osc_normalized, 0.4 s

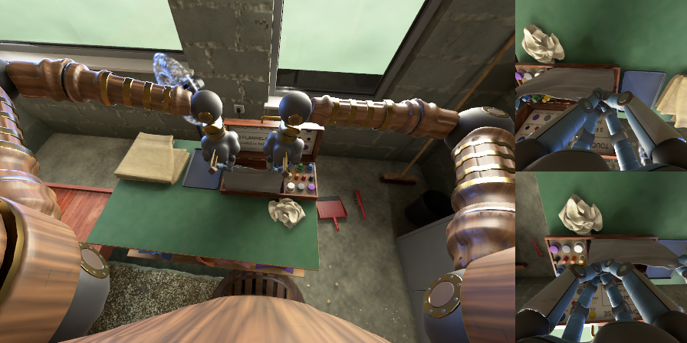R 518 -44 1090, 4 7 -100, 70 71 8, 0, tips 0 -9 181, 12 -2 181, -2 10 181, -14 3 182. L 518 145 1081, 3 -7 -100, -70 71 -7, 0, tips 0 10 180, 11 4 184, 1 -9 183, -10 -2 183. Camera 105 3 1708, 53 4 -85, 7 -100 0

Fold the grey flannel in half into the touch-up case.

[0.106, -0.002, -0.047, 0.004, -0.031, 0.001, 1.00, 0.000, 0.000, 0.000, 0.000, 0.000, 0.000, 0.000, 0.000, 0.000, 0.000, 0.000, 0.000, 0.105, -0.003, -0.048, 0.004, -0.031, 0.000, 1.00, 0.000, 0.000, 0.000, 0.000, 0.000, 0.000, 0.000, 0.000, 0.000, 0.000, 0.000, 0.000]
